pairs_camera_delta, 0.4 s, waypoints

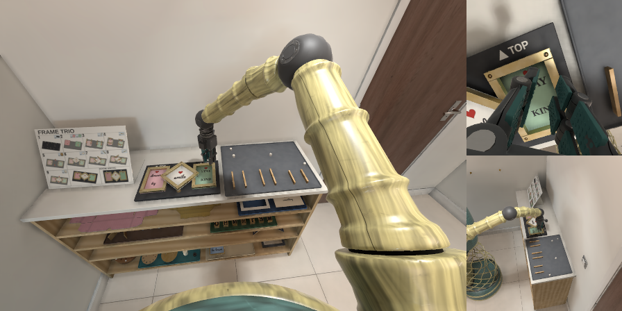R -125 16 938, 0 76 64, 86 33 -39, 25. Base. Head -9 40. Camera 721, 0 -76 -65

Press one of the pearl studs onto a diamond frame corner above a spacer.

position x=+116 y=-62 z=+94 rotation rx=+0.4 ry=-5.5 rz=-4.3 | base forward=+0 left=+0 turn_left=+0.0 | head pan=+0.1 tilt=+0.0
